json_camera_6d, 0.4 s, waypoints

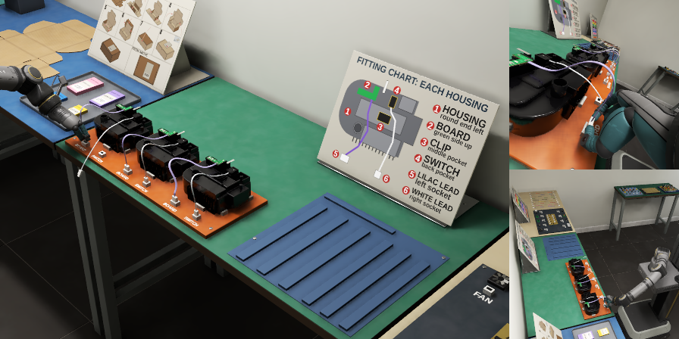R -462 -83 2052, 33 65 69, 64 38 -67, 5, tips 15 26 91, 15 49 92, 6 38 53. Base. Camera 1079, -1 -84 -55
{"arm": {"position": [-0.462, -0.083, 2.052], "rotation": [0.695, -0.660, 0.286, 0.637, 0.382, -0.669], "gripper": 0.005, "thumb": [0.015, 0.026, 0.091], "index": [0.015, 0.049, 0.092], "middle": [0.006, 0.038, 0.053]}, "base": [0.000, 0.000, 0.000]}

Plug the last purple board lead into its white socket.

{"arm": {"position": [-0.462, -0.080, 2.054], "rotation": [0.701, -0.653, 0.286, 0.632, 0.383, -0.674], "gripper": 0.000, "thumb": [0.017, 0.046, 0.079], "index": [0.019, 0.031, 0.080], "middle": [0.006, 0.037, 0.054]}, "base": [0.000, 0.001, 0.000]}
